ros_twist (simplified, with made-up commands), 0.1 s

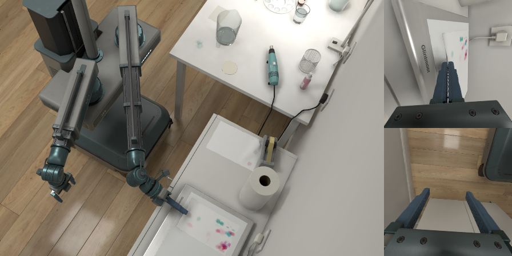R 197 -570 717, 0 0 -100, 0 100 0, 80. L 685 -423 842, 88 1 -48, 48 0 88, 1. Camera 811 -786 2423, -16 40 -90, 87 49 6

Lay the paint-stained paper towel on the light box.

right_twist: {linear: {x: 0.000, y: 0.000, z: 0.000}, angular: {x: 0.00, y: 0.00, z: 0.00}}
right_gripper: {position: 0.080}
left_twist: {linear: {x: -0.007, y: 0.005, z: 0.020}, angular: {x: 0.07, y: -0.05, z: 0.00}}
left_gripper: {position: 0.009}
